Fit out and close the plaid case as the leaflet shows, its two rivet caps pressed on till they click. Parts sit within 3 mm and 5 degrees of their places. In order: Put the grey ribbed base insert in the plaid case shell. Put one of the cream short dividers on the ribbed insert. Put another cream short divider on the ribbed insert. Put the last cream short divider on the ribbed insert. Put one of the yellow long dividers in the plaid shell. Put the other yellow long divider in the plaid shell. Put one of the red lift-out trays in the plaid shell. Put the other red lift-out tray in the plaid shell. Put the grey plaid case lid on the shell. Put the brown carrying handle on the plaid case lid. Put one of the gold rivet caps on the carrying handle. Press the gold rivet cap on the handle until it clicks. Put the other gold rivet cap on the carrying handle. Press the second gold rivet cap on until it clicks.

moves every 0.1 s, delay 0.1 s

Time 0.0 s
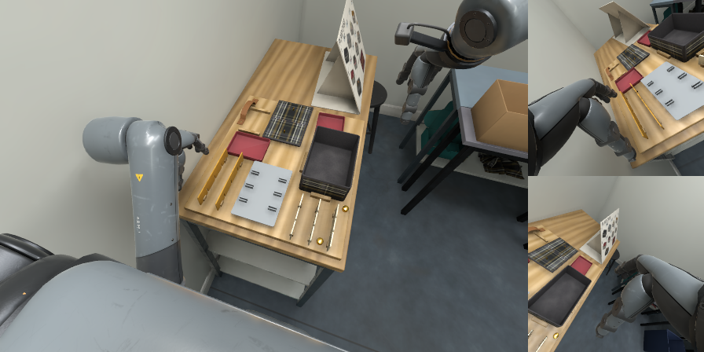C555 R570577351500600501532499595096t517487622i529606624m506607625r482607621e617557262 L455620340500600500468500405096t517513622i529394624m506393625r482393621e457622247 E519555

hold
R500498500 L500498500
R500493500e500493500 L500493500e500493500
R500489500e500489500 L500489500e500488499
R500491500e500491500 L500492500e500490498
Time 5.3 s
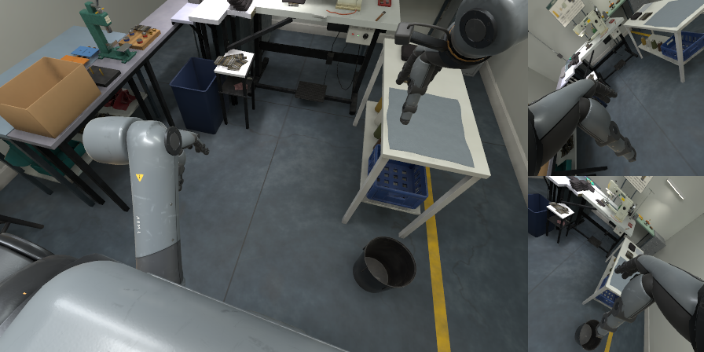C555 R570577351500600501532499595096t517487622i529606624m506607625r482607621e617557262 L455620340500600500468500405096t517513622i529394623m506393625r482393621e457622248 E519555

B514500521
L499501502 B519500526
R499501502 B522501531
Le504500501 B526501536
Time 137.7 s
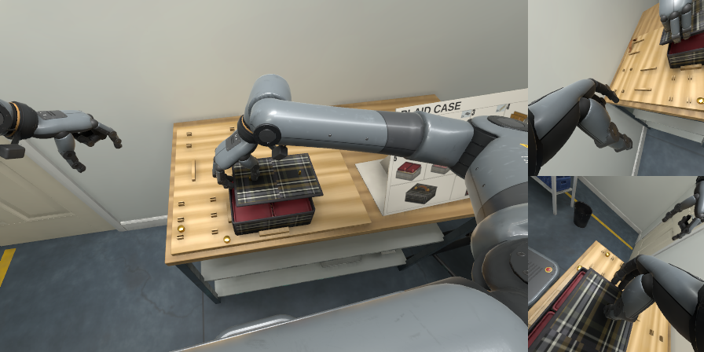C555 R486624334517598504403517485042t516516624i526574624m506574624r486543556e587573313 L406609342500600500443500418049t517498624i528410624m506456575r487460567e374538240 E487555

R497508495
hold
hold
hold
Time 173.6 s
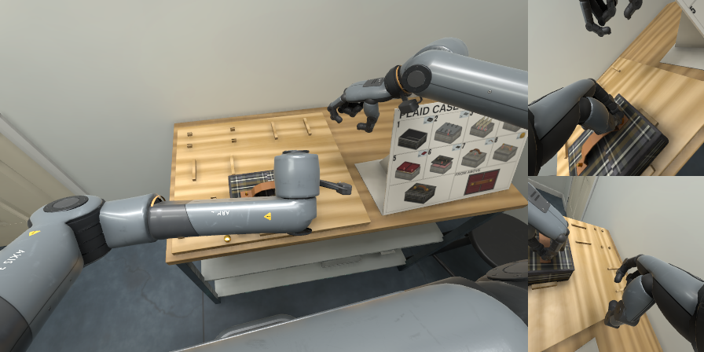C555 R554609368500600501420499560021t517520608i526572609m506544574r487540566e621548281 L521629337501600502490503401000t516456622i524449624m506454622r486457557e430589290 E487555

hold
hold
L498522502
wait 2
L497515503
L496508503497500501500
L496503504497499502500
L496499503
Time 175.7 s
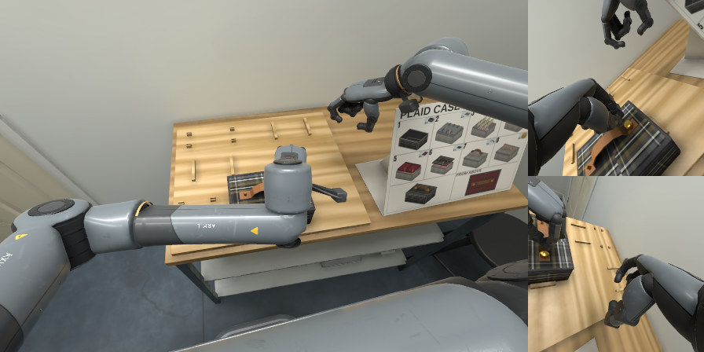C555 R554609368500600501420499560021t517520608i526572609m506544574r487540566e621548279 L518623337504599517491517402000t516456622i524448624m506453622r486457556e424589286 E487555

L498497498510500497500t503483491i499511495m500505497
L499499498t501491495i499506497m500501499r500499498
Lt500499498i500502499m500498501r500499498
Lt500502500i500500501m500496502r500500501
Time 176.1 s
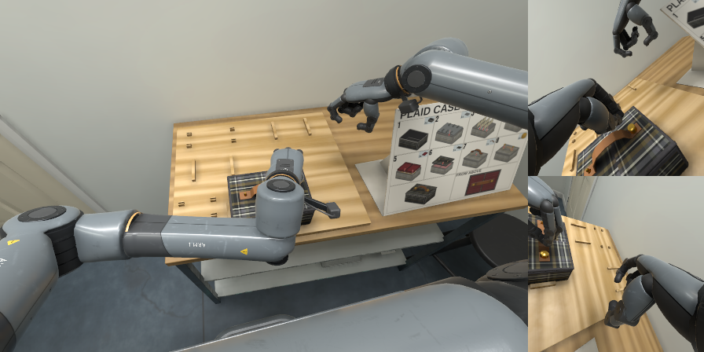C555 R554609368500600501420499560021t517520608i526572609m506544574r487540566e621548279 L517621336510594532493533406000t517456622i524448624m506453622r486456555e421590284 E487555

Lr500501503
Lt501499499i500499500r500501504
Lt512494498i501485503m500494503r500502504
Lt534483491i504455500m500471508r501504517
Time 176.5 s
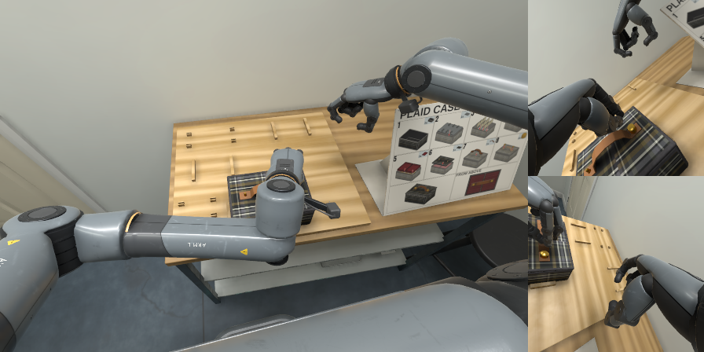C555 R554609368500600501420499560021t517520608i526572609m506544574r487540566e621548279 L517621336510594532493533406000t517458622i524447626m506449624r486457557e421590284 E487555

Lt544469478i507428483m500433502r500485550
Lt534459466i507433472m500415482r495435557
Lt507457462i505453470m500436474r492401524
Lt492469473i503477480m500465475r492414487
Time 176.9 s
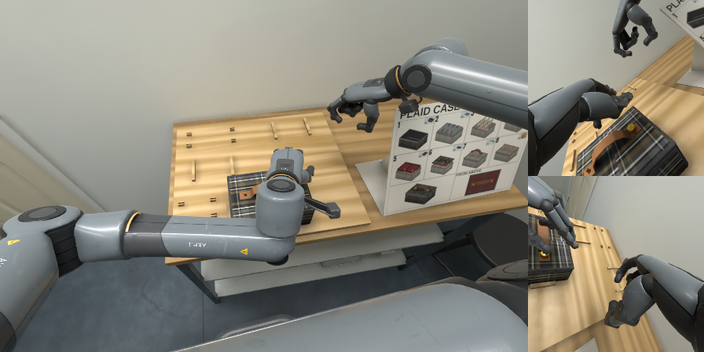C555 R554609368500600501420499560021t517520608i526572609m506544574r487540566e621548279 L517621336510594532493533406031t565429601i531379616m506383628r486442611e421590284 E487555

Lt494488489i500498498m500491492r497466485
Lt498500501i499512512m500504504r499493494
Lt498514510i495540526m500540520r502524513
Lt489527513i493569524m500586505r506566511
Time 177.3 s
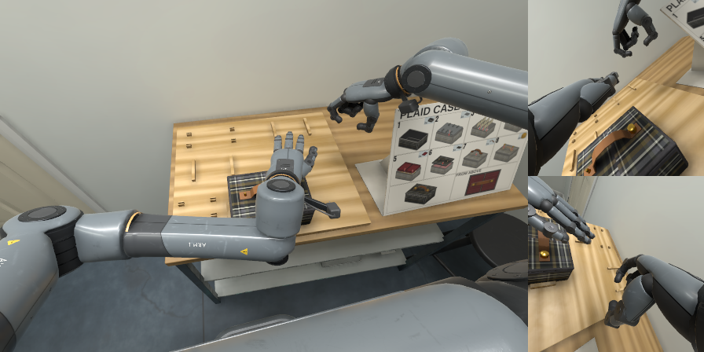C555 R554609368500600501420499560021t517520608i526572609m506544574r487540566e621548279 L517621336510594532493533406027t561401576i532364604m506352608r479363604e421590284 E487555

Lt477538508i493575510m500590467r508590478
Lt468540498m500558452r505568453
Lt475529493r502528455
Lt486516496i500504499
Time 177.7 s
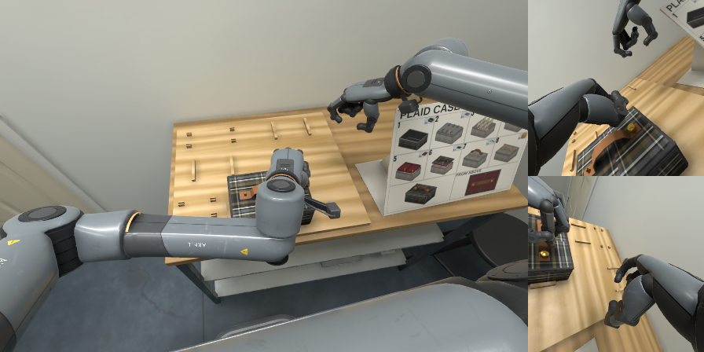C555 R554609368500600501420499560021t517520608i526572609m506544574r487540566e621548279 L517621336510594532493533406000t539439587i524448625m506452589r487456589e421590284 E487555

Lt491506496m500501494r500500492
L500501501t492505497i501489504
L500504503501500500500t492505496i501487504r500500499
L500508505t493506497i501486505
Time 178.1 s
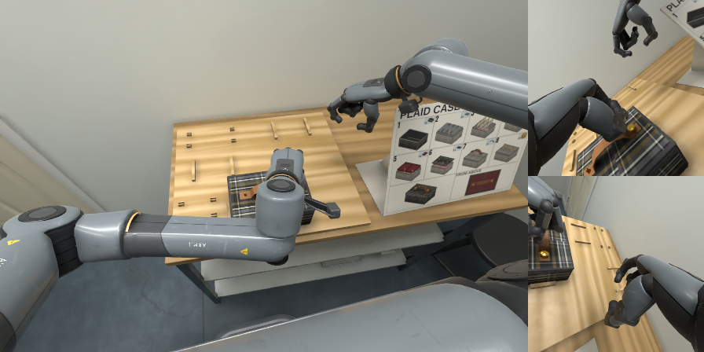C555 R554609368500600501420499560021t517520608i526572609m506544574r487540566e621548279 L517622336510594532493533406000t535451586i522466618m506456576r487460567e421590284 E487555

L501510505t493506496i501487506
L501509504501499500500t493507496i502480510
L500505502t494507495i501483509
Lt495507496i502479511
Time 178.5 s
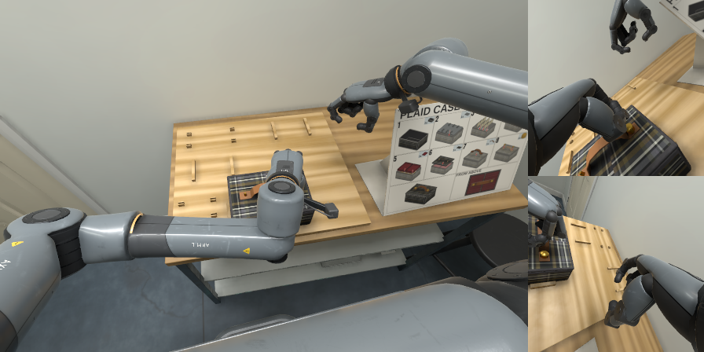C555 R554609368500600501420499560021t517520608i526572609m506544574r487540566e621548279 L518625338510594534493534406000t535451587i522472613m506456575r487460567e422591284 E487555

Lt495507495i501483509
L500500500t495508496i502478511
L500499501t496508495i501482509
L501493505i502478511
L503487511i501482509
